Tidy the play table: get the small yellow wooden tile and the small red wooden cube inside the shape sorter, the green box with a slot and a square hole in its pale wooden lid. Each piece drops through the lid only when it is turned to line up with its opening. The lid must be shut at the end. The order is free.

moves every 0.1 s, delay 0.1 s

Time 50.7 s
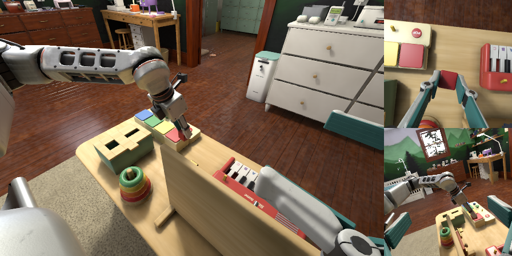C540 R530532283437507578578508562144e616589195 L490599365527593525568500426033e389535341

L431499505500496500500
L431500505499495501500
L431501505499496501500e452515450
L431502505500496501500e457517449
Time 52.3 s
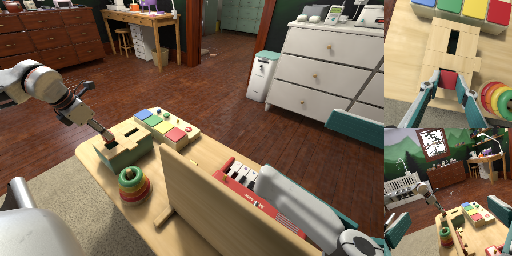C540 R530532283437507578578508562144e616588195 L419608369523593528577500436033e347547288

hold
hold
L500505500e500505499
L500511501
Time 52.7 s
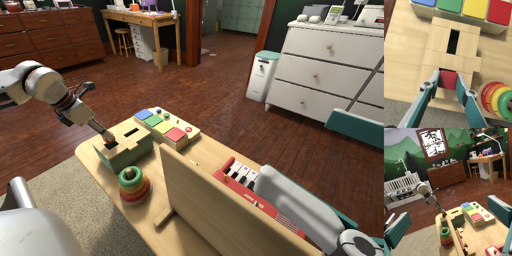C540 R530532283437507578578508562144e616588195 L419608369523593528577500436033e347547289

L500517501
L500519501
L500518500
L500515500
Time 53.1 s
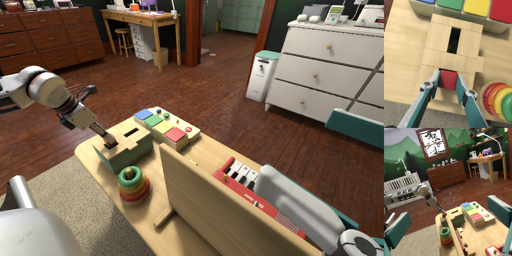C540 R530532283437507578578508562144e616588195 L419613370523593528577500436033e347548289

L500510499
hold
hold
hold
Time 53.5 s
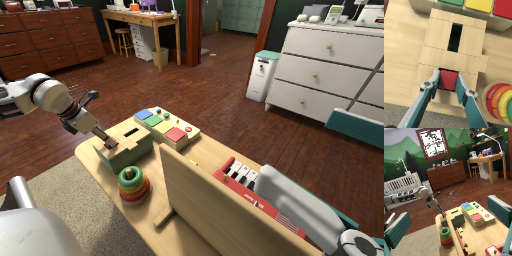C540 R530531283437507578578508562144e616588195 L419617370523593528577500436033e347549289

L500499500500499500540
L500499500500499500540
L500498500500500500540
L500497500500500500540
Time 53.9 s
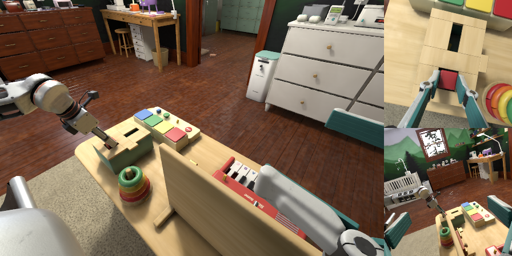C540 R530531283437507578578508562144e616588195 L419616369523593528577500437042e347549289

L500492500500500500533
L500485499e500501499
L500473496e498500495
L501463493e498498495
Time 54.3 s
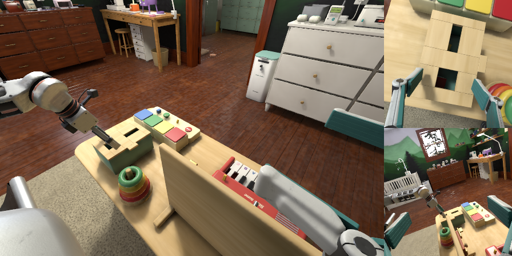C540 R530532283437507578578508562144e616588195 L419614369523593528577500437100e347548289

L502457488e497495493
L502456485e497495493
L502464483
L502472485
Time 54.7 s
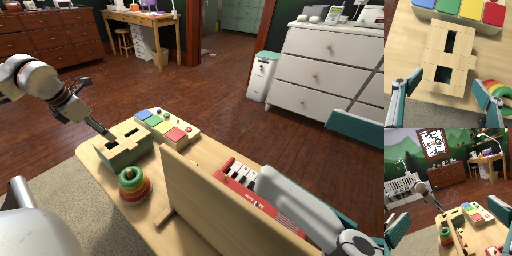C540 R530532283437507578578508562144e616588195 L419602366523593529577500437100e347548287

L502484490
hold
hold
hold
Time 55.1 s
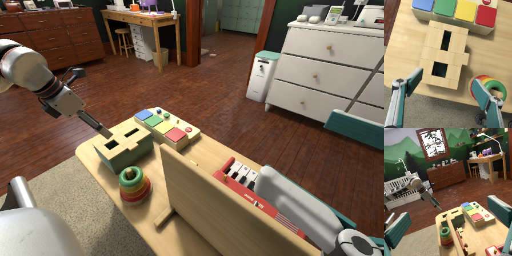C540 R530532283437507578578508562144e616589195 L420595363523593529577500437100e346547285

hold
hold
hold
hold
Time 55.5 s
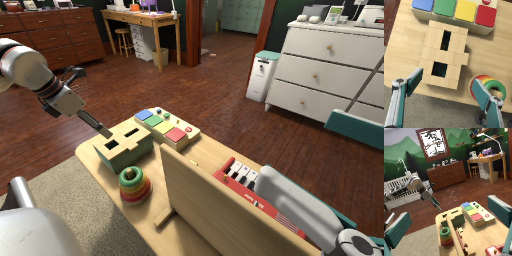C540 R530532283437507578578508562144e616589195 L420595363523593528577500437100e346547285

hold
hold
hold
hold
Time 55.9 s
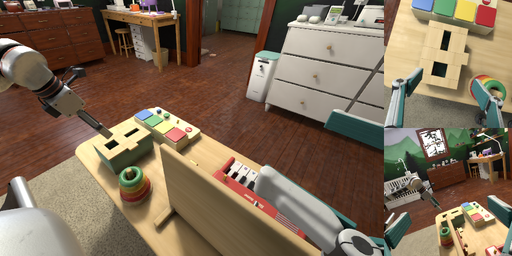C540 R530532283437507578578508562144e616589195 L420595363523593528577500437100e346547285

hold
hold
hold
hold
